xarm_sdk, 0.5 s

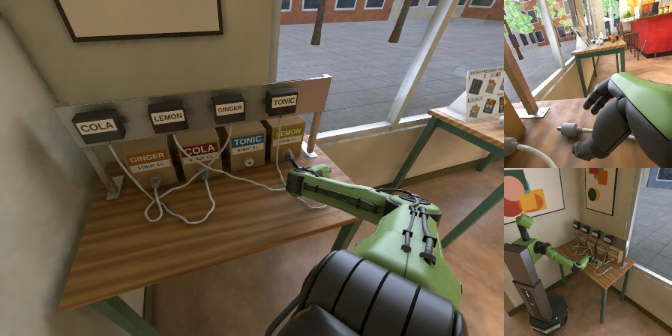R 378 -682 78, 51 -53 -68, -60 -78 17, 54, tips 15 12 124, 24 81 125, 6 82 125, -10 41 66. Base. Head -46 40. Camera 109 -62 631, 53 -55 -65, -72 -70 0
arm.set_servo_cartesian([377.7, -682.1, 77.6, 166.0, -45.8, -27.2])
arm.set_gripper_position(481)
arm.move_thumb(14.7, 12.2, 124.0)
arm.move_index(23.8, 81.4, 125.3)
arm.move_middle(6.2, 81.6, 125.5)
arm.move_ring(-10.1, 40.6, 65.9)
base.move(0.0, 0.0, 0.0)
head.move(-45.9, 40.2)

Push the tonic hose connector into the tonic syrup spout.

arm.set_servo_cartesian([392.7, -701.1, 71.2, 168.3, -45.9, -27.4])
arm.set_gripper_position(479)
arm.move_thumb(14.5, 12.4, 124.0)
arm.move_index(23.8, 81.7, 125.1)
arm.move_middle(5.7, 81.9, 125.5)
arm.move_ring(-10.1, 40.6, 66.0)
head.move(-45.8, 40.2)
